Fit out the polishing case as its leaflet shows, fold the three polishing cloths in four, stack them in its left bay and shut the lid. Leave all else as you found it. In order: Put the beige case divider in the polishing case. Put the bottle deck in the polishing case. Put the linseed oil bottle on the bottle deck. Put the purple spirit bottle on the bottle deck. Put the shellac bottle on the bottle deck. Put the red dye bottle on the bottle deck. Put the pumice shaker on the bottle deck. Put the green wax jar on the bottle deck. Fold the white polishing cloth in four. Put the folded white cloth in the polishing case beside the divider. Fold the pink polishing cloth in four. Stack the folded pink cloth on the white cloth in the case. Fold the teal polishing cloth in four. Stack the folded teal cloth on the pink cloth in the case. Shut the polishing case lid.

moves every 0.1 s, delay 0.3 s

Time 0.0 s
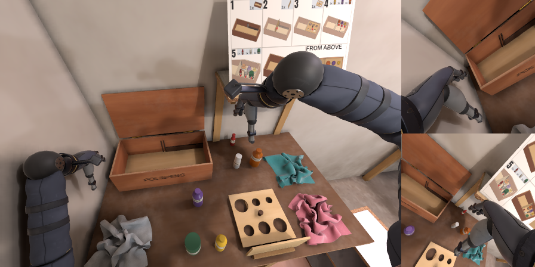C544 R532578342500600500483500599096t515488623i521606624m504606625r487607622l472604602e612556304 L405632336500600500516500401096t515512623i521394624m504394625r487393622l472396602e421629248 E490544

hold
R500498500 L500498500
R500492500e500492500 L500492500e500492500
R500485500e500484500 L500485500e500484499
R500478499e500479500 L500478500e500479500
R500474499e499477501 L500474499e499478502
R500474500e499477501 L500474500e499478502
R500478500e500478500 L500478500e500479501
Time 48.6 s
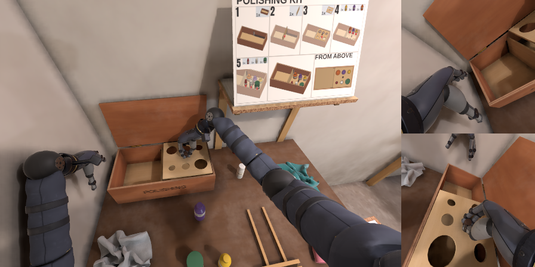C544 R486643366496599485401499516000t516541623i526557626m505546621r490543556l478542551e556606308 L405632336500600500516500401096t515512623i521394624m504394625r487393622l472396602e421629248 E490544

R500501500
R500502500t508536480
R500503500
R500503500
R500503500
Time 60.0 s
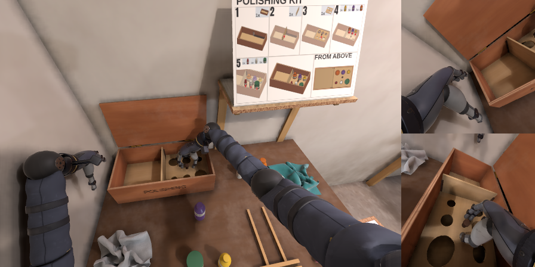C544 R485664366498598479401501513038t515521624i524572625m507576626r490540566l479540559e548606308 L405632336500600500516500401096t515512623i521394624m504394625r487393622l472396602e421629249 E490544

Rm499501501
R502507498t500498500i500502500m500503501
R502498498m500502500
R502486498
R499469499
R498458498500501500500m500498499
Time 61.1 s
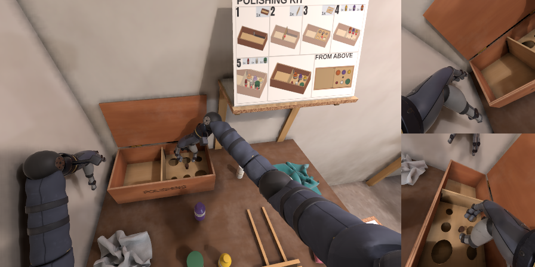C544 R485646361500599483402503519041t515519624i524574625m506575626r490540566l479540559e557609305 L405632336500600500516500401096t515512623i521394624m504394625r487393622l472396602e421629249 E490544

R507496470508514499500
R513497469506515499500
R520498468503515499500
R527498467501516499500
R529498468500516499500
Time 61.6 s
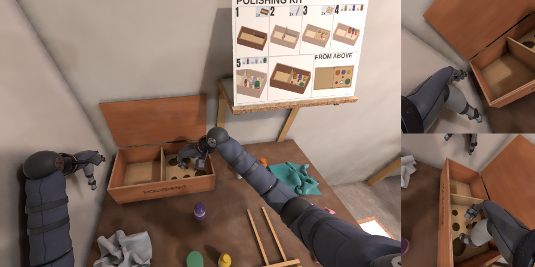C544 R490643346499600499410500545040t515519624i524574625m506575626r490540566l479540559e571620290 L405632336500600500516500401096t515512623i521394624m504394625r487393622l472396602e421629249 E490544

R527498471500514500500
R522499476500512500500
R517500482499509499500
R512500488499506499500
R506500494
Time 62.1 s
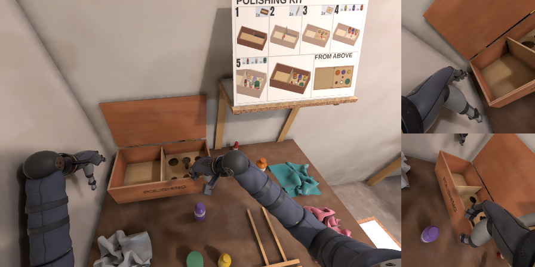C544 R504642330499600501426499567040t515519624i524574625m506575626r490540566l479540559e583626273 L405632336500600500516500401096t515512623i521394624m504394625r487393622l472396602e420629249 E490544

R502500498500501500500
hold
hold
hold
R500501500 L500498500
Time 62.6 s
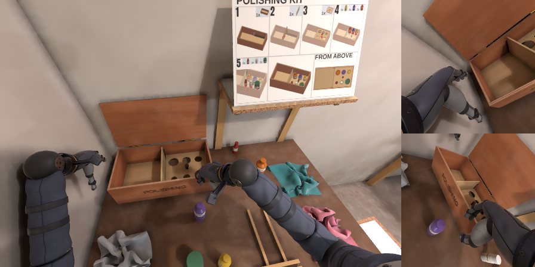C544 R507642327500600500430500571040t515519624i524574625m506575626r490540566l479540559e585626269 L405632336500600500516500401096t515512623i521394624m504394625r487393622l472396602e421629249 E490544

Re501495498 L500494500e500494500
Re501490495 L500490500e500490500
Re502487494 L500487500e501486499
Re502485492 L500485499e501484499
Re502483492 L500482500e500482499
Re501482492 L500481500e500480500
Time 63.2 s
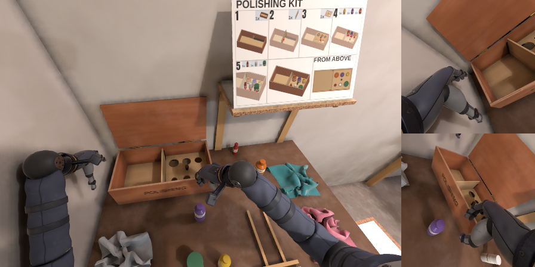C544 R507646327500600500430500571040t515519624i524574625m506575626r490540566l479540559e586626268 L405632336500600500516500401096t515512623i521394624m504394625r487393622l472396602e421629249 E490544

Re501482492 L500480500e500480500
Re500482492 L500480500e500480500
Re500483493 L500481500e500481500
Re500484494 L500484500e500483499
Re500487496 L500486500e500486499
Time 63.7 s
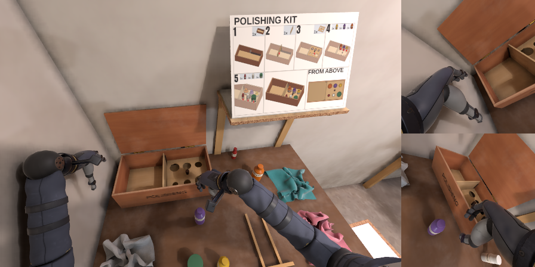C544 R507656327500600500430500571040t515519624i524574625m506575626r490540566l479540559e586627264 L405632336500600500516500401096t515512623i521394624m504394625r487393622l472396602e421629249 E490544

R500499500e500490497 L500489500e500489500
Re499493498 L500493500e500493500
L500497500
hold
hold
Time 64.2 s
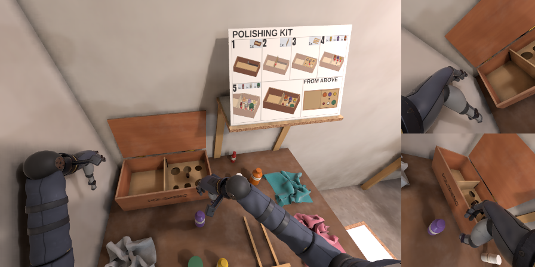C544 R507663327500600500430500571040t515519624i524574625m506575626r490540566l479540559e586628261 L405632336500600500516500401096t515512623i521394624m504394625r487393622l472396602e421629249 E490544

hold
R503500491500502500500
R507500480500503500500
R512501468500505500500
R515501461500506500500
R516501457500507500500
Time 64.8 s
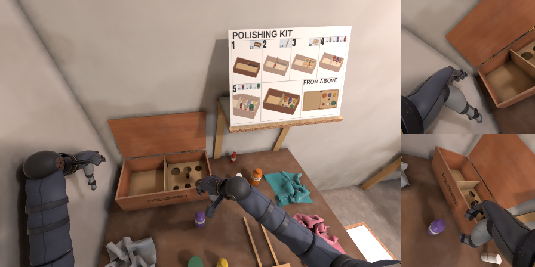C544 R508663324500600500431500573040t515519624i524574625m506575626r490540566l479540559e588628257 L405632336500600500516500401096t515512623i521394624m504394625r487393622l472396602e421629248 E490544

R515501457500507499500
R513503456500507499500
R512505456500506500500 L500500500
R509507456500506500500
R506508456499506500500
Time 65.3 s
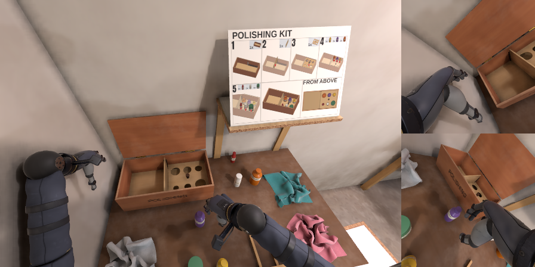C544 R516664303500600500440500580040t515519624i524574625m506575626r490540566l479540559e596624235 L405632336500600500516500401096t515512623i521394624m504394625r487393622l472396602e420629249 E490544

R504508460499505500500
R503507467500503499500
R501506476500502499500
R501504483500502500500
R501502491
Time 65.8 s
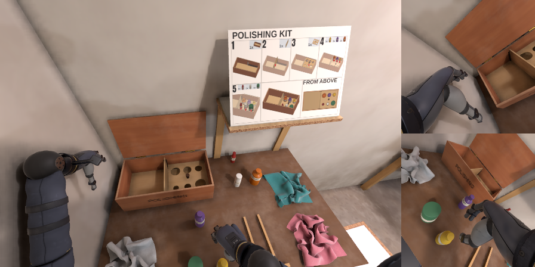C544 R520668281500600500449500586040t515519624i524574625m506575626r490540566l479540559e598616212 L405632336500600500516500401096t515512623i521394624m504394625r487393622l472396602e421629249 E490544

R500501497
hold
hold
hold
R500505500t500503500i500497500m500497500
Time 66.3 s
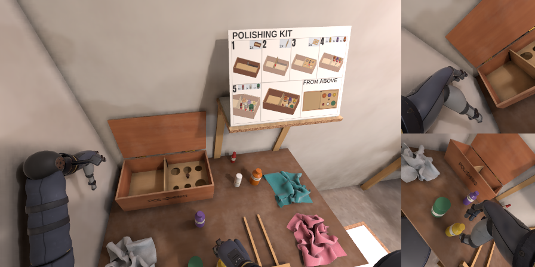C544 R520669274500600500451500587040t515519624i524574625m506575626r490540566l479540559e597613207 L405632336500600500516500401096t515512623i521394624m504394625r487393622l472396602e421629249 E490544

R501511500t501511498i499495499m500494498r500500499
R501514501t500503500i500498500m500497500r500500501
R500513501t501513497i499493499m500493498r500500499l500500499
R500513500t500496501i500501501m500501501r500500501l500499501
R500512500
R500507500
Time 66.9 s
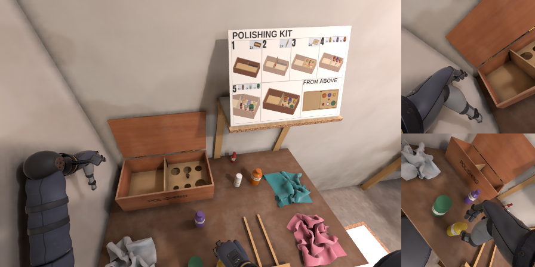C544 R520674275500600500451500587030t515525624i523571625m506570625r490540566l479540559e597614207 L405632336500600500516500401096t515512623i521394624m504394625r487393622l472396602e421629249 E490544

hold
R500500500
hold
Rt500504500i500494500m500496500
Rt500505500m500495500
Rt500505500i500493500m500495500
Rt500504500i500493500m500495500
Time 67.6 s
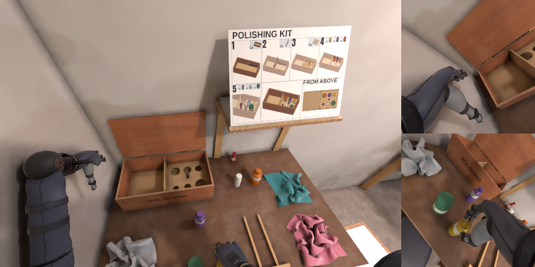C544 R520678275500600500451500587034t515522624i523571626m506571625r490540566l478539560e596614207 L405632336500600500516500401096t515512623i521394624m504394625r487393622l472396602e421629249 E490544

Rt500504500i500493500m500495500
Rt500504500i500493499m500495500
Rt499504500i500493499m500495500
Rt500499500i500498499m500495500
Rm500497500
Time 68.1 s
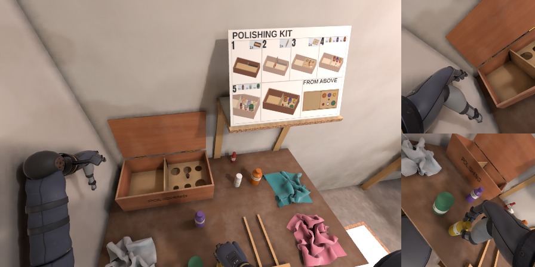C544 R520678275500600500451500587017t516529624i524560626m506562626r490540566l478539560e596614207 L405632336500600500516500401096t515512623i521394624m504394625r487393622l472396602e421629249 E490544

Rt501510497i499496498m500497498r500500499l501501499
Rt501518495i499493498m500495497r500500497l501500497
Ri499493498l501500497
Rm500493497r500500497l501500497
Rr500500497l501500497
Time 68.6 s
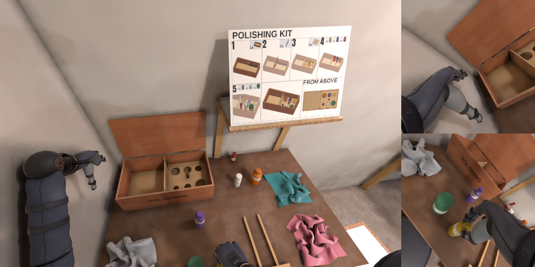C544 R520678275500600500451500587014t515529624i524558625m506559626r490540566l479539559e596614207 L405632336500600500516500401096t515512623i521394624m504394625r487393622l472396602e421629249 E490544

Ri498493498m499492496
Rt502515496i498492498r499500497l500500498
hold
R500499500t502516495i498492497r500500497l500500498
R500492502r500501497l500501498
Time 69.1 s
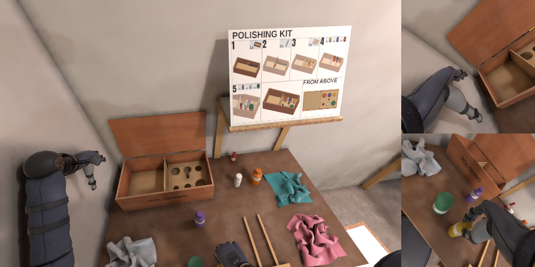C544 R520678275500600500451500587013t515531624i524557626m506560625r491540561l480539555e596614207 L405632336500600500516500401096t515512623i521394624m504394625r487393622l472396602e421629249 E490544

R500482506t503517495m500492497
R500474517500501500500i499491497l500501499e503506514
R500471528500502500500t503518494i498490496m500491496r500501499l500501499e500512523
R500471534500503500500t502520493i498489496m500490495
R501473537500503500500r500501499l500501499
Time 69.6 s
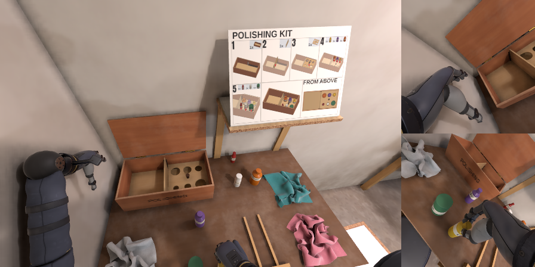C544 R520673276500600500451500587012t515531624i524557626m506559625r490541557l479540552e597615210 L405632336500600500516500401096t515512623i521394624m504394625r487393622l472396602e421629249 E490544

R500475537500503500500r499501499
R500475537500503500500r499502499
R500475537500503500500
R499475538500503500500
R493478538500504500500
